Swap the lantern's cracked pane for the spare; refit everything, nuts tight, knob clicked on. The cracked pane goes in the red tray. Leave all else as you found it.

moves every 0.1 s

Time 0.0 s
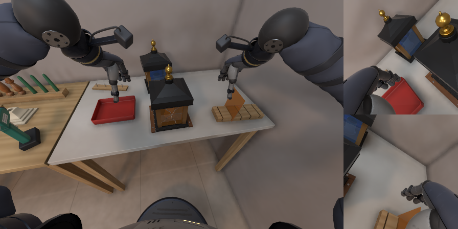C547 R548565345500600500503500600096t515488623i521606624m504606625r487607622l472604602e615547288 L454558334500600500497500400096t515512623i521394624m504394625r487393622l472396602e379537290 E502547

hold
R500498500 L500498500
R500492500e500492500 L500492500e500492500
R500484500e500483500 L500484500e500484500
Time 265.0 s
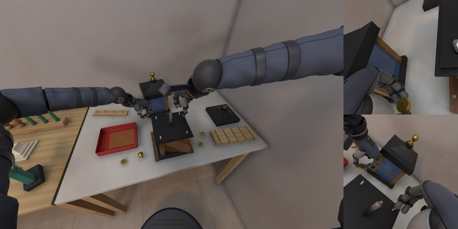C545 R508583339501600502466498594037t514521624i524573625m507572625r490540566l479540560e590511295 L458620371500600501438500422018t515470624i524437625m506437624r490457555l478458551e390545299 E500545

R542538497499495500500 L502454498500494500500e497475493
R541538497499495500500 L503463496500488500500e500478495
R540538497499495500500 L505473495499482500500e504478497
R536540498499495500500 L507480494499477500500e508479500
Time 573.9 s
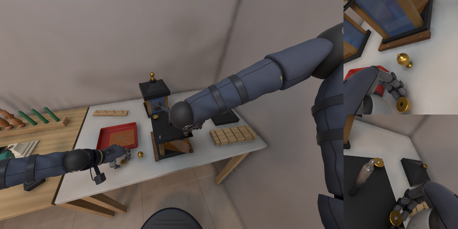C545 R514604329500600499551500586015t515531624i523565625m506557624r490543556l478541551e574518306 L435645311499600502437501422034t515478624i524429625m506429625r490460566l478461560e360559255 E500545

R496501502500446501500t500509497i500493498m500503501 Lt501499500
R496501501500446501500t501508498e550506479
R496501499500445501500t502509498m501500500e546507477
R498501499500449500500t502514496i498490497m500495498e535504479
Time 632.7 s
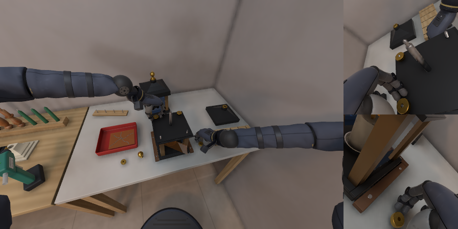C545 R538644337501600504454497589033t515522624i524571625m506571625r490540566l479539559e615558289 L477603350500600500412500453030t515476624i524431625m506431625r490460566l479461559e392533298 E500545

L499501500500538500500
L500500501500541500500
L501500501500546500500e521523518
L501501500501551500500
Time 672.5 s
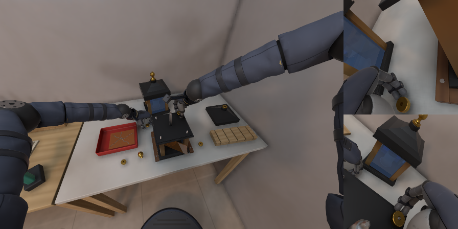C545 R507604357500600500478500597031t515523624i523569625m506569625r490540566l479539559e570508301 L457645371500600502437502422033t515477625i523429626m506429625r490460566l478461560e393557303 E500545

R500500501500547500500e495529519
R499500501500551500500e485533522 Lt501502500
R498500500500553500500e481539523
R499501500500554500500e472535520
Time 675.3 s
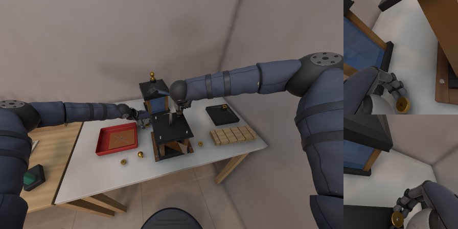C545 R506604358501600500515500599019t516530624i524565625m506563625r490543556l478542551e575531311 L457645371500600502437502422034t515478625i523429626m506429625r490460566l478461560e393557303 E500545

R500501500500448501500t500518494i499490497m500492496 Lt500502500
R500501500500449501500t500519494m500491496r500500499e537506486
R500501499500452501500t500517494l500500499
R499500499500459501500i498491497m500492497
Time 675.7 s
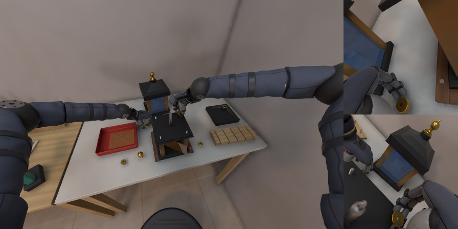C545 R507604357501600500447500585017t515531624i524564625m506563625r490543556l478541551e590534306 L457645371500600502437502422035t515478625i523429626m506429625r490460566l478461560e393556303 E500545

R499500499500464501500t501516495 Lt500501500
R499500499500465501500r500501500
R499501499499466500500t502517494i498490497m500491496l501501500e505517501
R499500499499466500500
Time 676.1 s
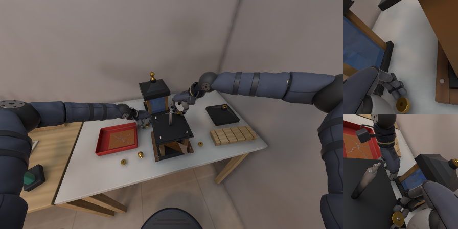C545 R506604358501600501412500548018t515531624i523564625m506563625r490543556l478542551e594539305 L457645371500600502437501422035t515478624i523429626m506429625r490460566l478461560e393556302 E500545

R499500499499465500500 Lt500500499
R500500499499461500500e488525510
R500501499500456500500
R500500499500452500500t502518494m499490496 Li501500500
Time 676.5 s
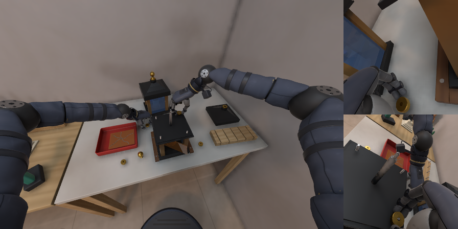C545 R507604358500600501400500491018t515531623i523564625m506563624r490543556l478542551e589550309 L457645370500600502437502422035t515478624i523429626m506429625r490460566l478461560e393556302 E500545

R500500499500449500500t502519494e458514518 Lt500498500i500502499m500501499
R500501499500447500500 Lt501491499i500505499m500505499r500500498l501500498
R500501499500446500500 Lt501484497i499509498m500508498r500500497
R500501499500446499500e438499512 Lt500501501i500498501m500498501r500500499l500500499
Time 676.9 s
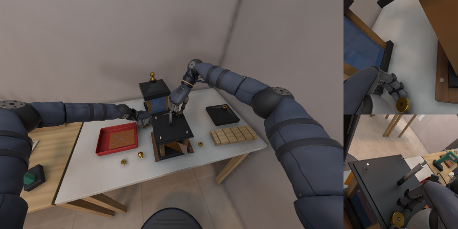C545 R506604358499600500435499424017t515530624i523563625m505562624r490543556l478542551e569555316 L457645370500600502437502422021t516470622i523434624m506434624r490460564l479461558e393557302 E500545

R500501499500447499500 Lt499507502r500500502l500500501
R501500499500455498500t502518494i499491497m500492497 Lt499510502i501494501m500494501
R501501498500465498500e459493499 Lt499508501m500498500e499501500
R501501499501470499500t501517495i499493498m500494498e467484497 Lt499508501i500499500
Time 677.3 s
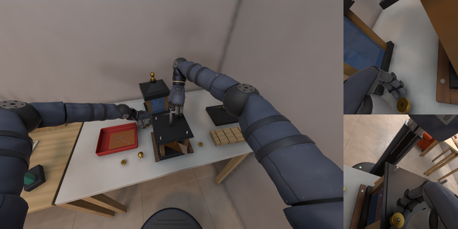C545 R506604357499600499485499401017t515529624i523562624m505561624r490543556l478542551e547553317 L457645371501600502437502422033t515476624i524428626m506428625r491460566l479461559e393557302 E500545

R501500499501473499500t501516495i499494498m500495498e470480496
R501500500501482499500t500507498i500498499m500498499 Li500501500
R501500500t500499500i500501500m500501500e492492498
R502500500t500498500i500502500m500502500
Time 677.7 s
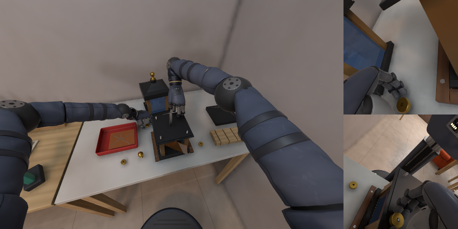C545 R506604357499600500512500401020t515527624i523564624m505562624r490543556l478542551e538547316 L457645371500600502437502422036t515479625i524429626m506428625r491460566l479461559e393556303 E500545

Rt500498500i500503500m500503500
Rt500497500i500504500m500504500
Ri500502500 Lt501502500
Ri500501500m500504500r500499501l500499501
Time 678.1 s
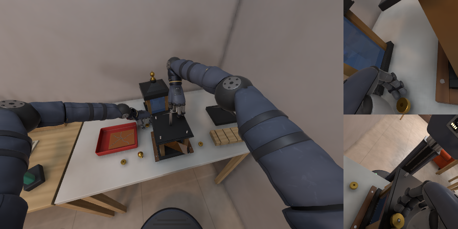C545 R506604357500600500512500401027t515524624i523567624m505566624r490543556l478542551e538547316 L457645371500600502437502422036t514480624i524429626m506428625r490460566l479461559e393556303 E500545

R500500500500501500500i500501500r500500503l500500503 Lt501501500
R500500500500517500500i500502501m501503501r500499504l500499504e516504503
R500500500500538500500r500496505l501497504
R502500501500550500500r500498505l501498505 Lt500501501
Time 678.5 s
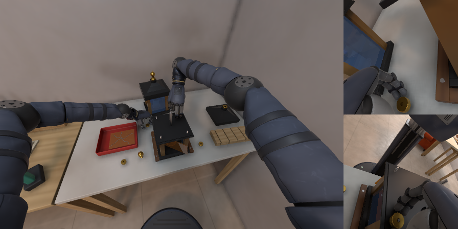C545 R506604357500600500476501403030t515524624i523569625m506569625r490540561l479540556e546547317 L457645371500600502437502422035t515479624i524429626m506428625r491460566l479461559e393556303 E500545

R502499500500553500500i500501500m500501500r500499504
R501499500500554501500r500501503e567500495 Lt500500501
R499498500500554501500r500500502l500500502
R500499500500554501500 Lt501499500
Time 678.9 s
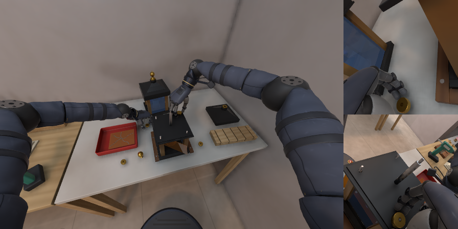C545 R506604357501600500415501447031t515524624i523570625m506570625r490541565l479539559e571546315 L457644371500600502437502422035t515479625i524429626m506428625r490460566l479461559e393556303 E500545

R500499500500553501500e551482481
R500499500500552501500r500500501 Lt501499499
R499499500501552501500e528467481
R499500499501548501500e513459483
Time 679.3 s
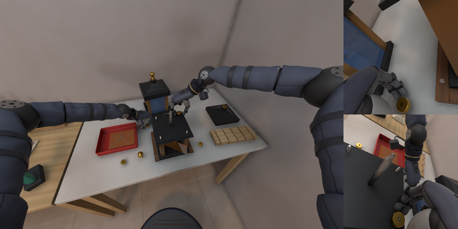C545 R506604358501600500402501520031t515524624i523570625m506570625r490540566l479539560e588537308 L457645371500600502437501422035t515479624i524429626m506428625r490460566l479461559e393557303 E500545

R499499499501542501500e494448485
R499500499501537501500e473439486 Lt501499500
R500500500500530501500
R501499501500523500500 Lt502498500
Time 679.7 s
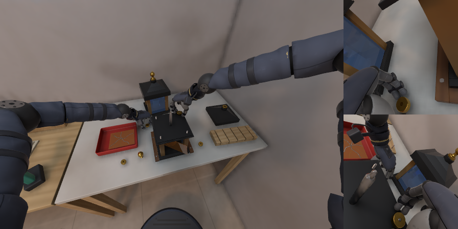C545 R506604357500600500421500561031t515524624i523570625m506570625r490540566l479539560e580514302 L457645371500600502437501422035t515478624i524429626m506428625r490460566l479461559e393556303 E500545

R501500501500519500500e465468490
R501500500500517500500e478482494
R500500500500517500500e487491497
R500500501500518500500e490494498
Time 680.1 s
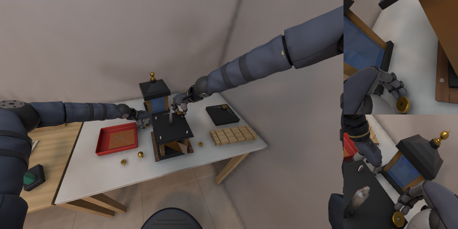C545 R507604357500600500442500582031t515524624i523570625m506570625r490540566l479539560e569505299 L457645371500600502437501422035t515478624i524429626m506428625r491460566l479461559e393556303 E500545

R500501500499525500500e497502502 Lt501498500
R500500500500533500500e505512508
R500500501501538500500e507521513
R500500501500544500500e501528518
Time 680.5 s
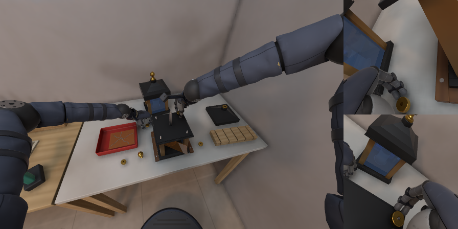C545 R507603358500600501487500599031t515524624i523570625m506570625r490540566l479539560e570509302 L457645371500600502437501422034t515478624i524429626m506428625r490460566l479461559e393556303 E500545

R500500501500550500500e489531521
R499500501500552500500e482536523
R498501500500553500500e478542523 Lt500499500
R500502499499553500500
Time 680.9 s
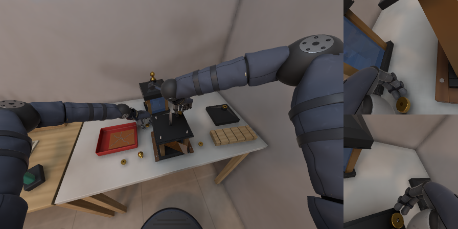C545 R507603358499600501560499580031t515524624i523570625m506570625r490540566l479539560e564524311 L457645371500600502437502422034t516477624i524429626m506428625r490460566l479461559e393556303 E500545

R501502499499553500500
R499501499499553500500
R498501499499553500500
R498500500499553500500e470532507
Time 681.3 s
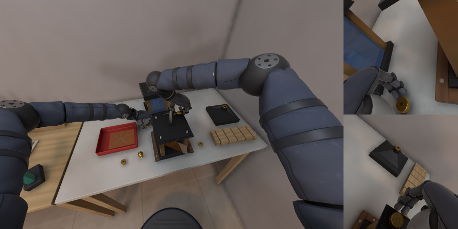C545 R506603358500600501599500515031t515524624i523570625m506570625r490540566l479539560e550533315 L457645371500600502437502422034t516477624i524429626m506428625r491460566l479461559e393556303 E500545

R500501501499553500500t500503500i500496500m500496500
R502502500499552500500t500504500i500495500e474520501
R501501500500549500500t500504500i500495500m500495500e473504497 Lt499500500
R499500500500531500500t499500500i501500500m501500500
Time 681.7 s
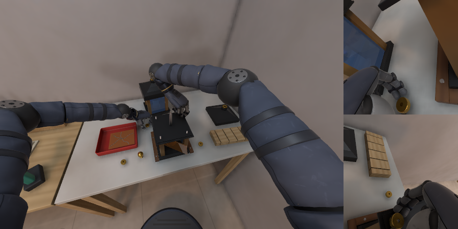C545 R507604357500600500584500445024t515526624i523565625m506565625r490540566l479539560e538542315 L457645371500600502437501422034t515477624i524429626m506428625r491460566l479461559e393557303 E500545

Rt501513497i499495498m500495498r500500498l500500499
R501501500500501500500t504532488i498485495m499486494r500500497l500500497
Rt507546475i497476490m498477489l501500497
R502500501500496500500t508547472i497476489m499480489r500500497
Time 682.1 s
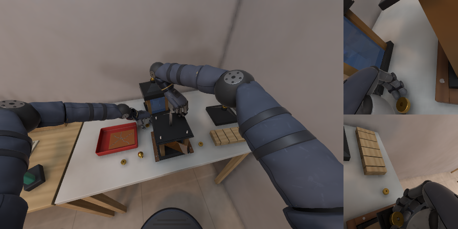C545 R506604357500600500582500443013t514532623i526562624m501556622r490540563l479539557e537542315 L457645371500600502437502422034t516477624i524429626m506428625r491460566l479461559e393557303 E500545

R502500500500478500500t507544475i495476490m502485492r500500497l501501498e512495501
R503499500500459500500t506536482i492480492m504493497l500500498e525500504
R503498501501449500500t504527488i493481493m503496499r500500497l500500498 Lt498501500
R504499503501447501500t499518493i501481494m501502501l500500498e530479499
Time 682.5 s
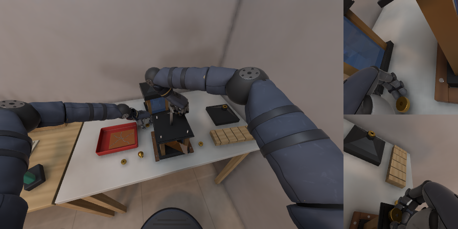C545 R506604357500600500600500497011t517535622i523569626m505554621r490540560l479540555e544541316 L457645371500600502437502422033t515477624i524429626m506428625r490460566l479461559e393557303 E500545

R503499504501446500500t497510497i500485497m501505503r500501497l500501498e531473496
R502499504500446500500t497505498i499488497m502507503l500501498e534479496
R500500504500446500500t498502500i499490498m501507503r500501497l500501498e540488496
R499500503500445500500t501500500i498492498l500501498e543492494 Lt499501500
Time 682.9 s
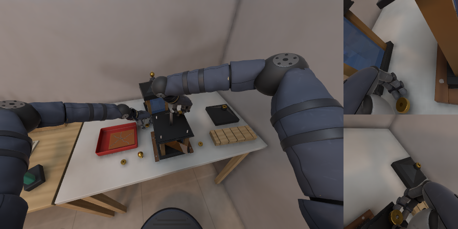C545 R507604357500600500574500568016t512533623i525566626m506560624r490541557l478541552e558533315 L457645371500600502437502422034t514478624i524429626m506428625r491460566l479461559e393557303 E500545

R498500502500445501500t503500500r499501499l500501499
R497500500500446501500m501500500r499501501e547496489
R497500499500446501500t503504500i499492498m500497499l500500501 Lt500500501
R497500499500446500500t503509498i499489497m500495498e545504486 Lt500499500
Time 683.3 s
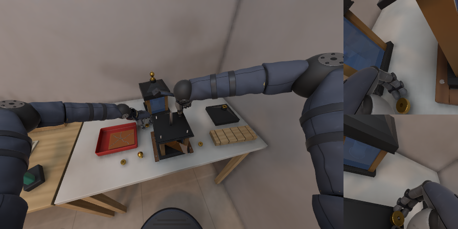C545 R507604358500600499514500599019t513530624i523565626m506564625r490542557l478542552e577531310 L457645371500600502437502422035t514479624i524429626m506428625r491460566l479461559e393556302 E500545

R497500498501448501500t504516495i499486495m500491496
R496500498500451501500t504515495i499487496m500492497r500501499l501500499e533507487
R496499497500456501500t504513496i498489496m500494497e521506491 Lt500499500
R496499497500461501500t505512497m500494498l500500499
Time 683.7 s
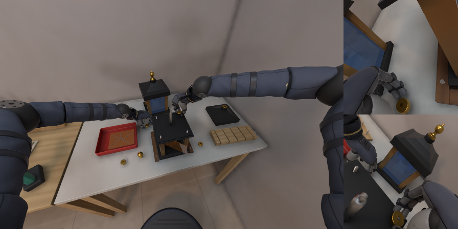C545 R507604358501600500441500580017t512531623i523564625m506563625r490543557l479542551e591534305 L457645370500600502437501422035t515479624i524429626m506428625r491460566l479461559e392556302 E500545

R496499497500464501500i498490497r500500499
R497499497500465501500t505514496i499489497 Lt500499500
R497499497500465501500e502519503
R497499497499465501500
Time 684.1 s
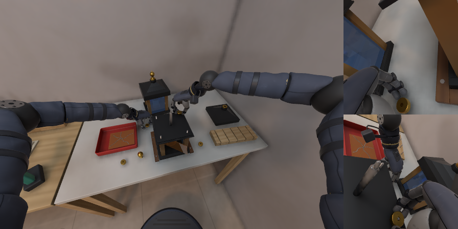C545 R507604358500600501409500541017t513530624i524564625m506562625r490543556l478542551e594541305 L457645370500600502437501422035t515478625i524429626m506428625r490460566l479461559e393556302 E500545

R497499497499462500500t505512497i498490497m500495498
R498500496499458500500t506511497i499491497m500496498 Lt500498500
R498500496499453500500t505509498i499493498m500497499e474521514
R498500496499449500500t505509498e461515518
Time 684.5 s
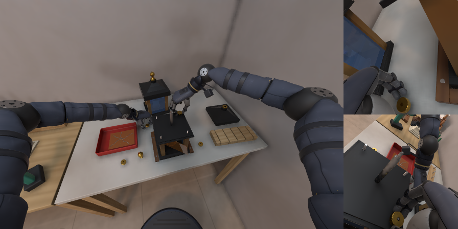C545 R507604358500600501402501480018t514530624i524564625m506562625r490543556l478542551e587552309 L457645370500600502437501422034t515478625i524429626m506428625r491460566l479461559e393557302 E500545

R498499496499447500500m500498499e451508518
R499500496499446500500t504509498e444506517 Le499503499
R499500497499446499500t504508498m500499499e438501513 Lt499499499
R499500497499446499500t503508498i499494498
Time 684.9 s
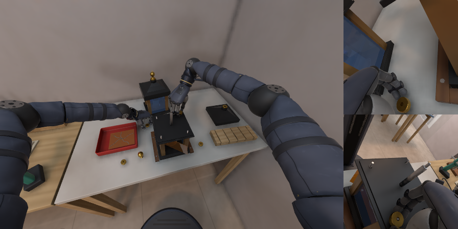C545 R506604358499600501436501423019t515529624i523564625m506561624r490543556l478542551e566554316 L457645370500600502437501422034t515477624i524429626m506428625r491460566l479461559e393556302 E500545

R500499497499450499500t502509498
R501500497499460499500t502512497i499493498m500498500
R501500498499469498500t502515495i499491497m500497499
R501500498499472498500t502516495e467479496
